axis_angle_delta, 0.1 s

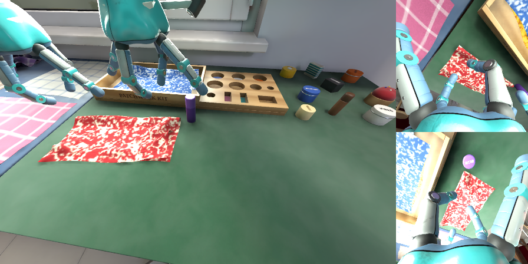R 391 38 880, 2 -2 -100, -86 50 -3, 29, tips 0 -21 123, 96 0 108, 0 21 123, -95 0 109. L 422 225 865, 1 0 -100, 94 -33 0, 29, tips 0 21 123, 96 0 108, 0 -21 123, -95 0 109. Base. Head -8 48. Camera 155 -11 1005, 66 -9 -74, -14 -99 0

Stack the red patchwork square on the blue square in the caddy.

right position: 0.0 0.0 0.0; gripper: 2.9; thumb: 0.0 0.0 0.0; index: -0.1 0.0 0.0; middle: 0.0 0.0 0.0; ring: -0.2 0.0 -0.2
left position: -0.1 -1.0 -0.3; rotation: -0.17 -0.03 0.99 0.1; gripper: 2.9; thumb: 0.0 0.0 0.0; index: 0.0 0.0 0.0; middle: 0.0 0.0 0.0; ring: -0.2 0.0 -0.1
